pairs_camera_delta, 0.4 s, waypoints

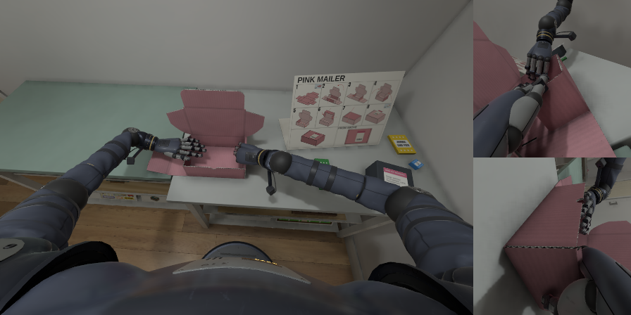R 35 -9 743, 1 -17 99, -100 -7 -1, 4, tips 15 38 122, 21 56 124, 5 57 124, -13 58 121, -28 58 109. L -212 18 758, 47 56 68, -88 25 40, 25, tips 51 -107 72, 26 -141 101, 4 -153 102, -17 -145 97, -40 -125 80. Base. Head 4 58. Camera 1458, 0 -53 -85

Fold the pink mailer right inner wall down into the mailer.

R: position x=-4 y=+9 z=+14 rotation rx=-0.1 ry=-0.3 rz=+0.7 grip=-4 thumb thumb_x=+4 thumb_y=+26 thumb_z=-12 index index_x=-1 index_y=-9 index_z=-4 middle middle_x=+0 middle_y=-5 middle_z=-2 ring ring_x=+0 ring_y=-3 ring_z=-1 little little_x=+1 little_y=-2 little_z=-1 | L: position x=-3 y=+10 z=+13 rotation rx=+0.4 ry=-1.2 rz=+0.8 grip=+7 thumb thumb_x=-1 thumb_y=+7 thumb_z=+11 index index_x=+1 index_y=-3 index_z=-3 middle middle_x=+0 middle_y=+1 middle_z=+1 little little_x=-1 little_y=+1 little_z=+2 | base forward=+0 left=+0 turn_left=+0.0 | head pan=-0.1 tilt=-0.1
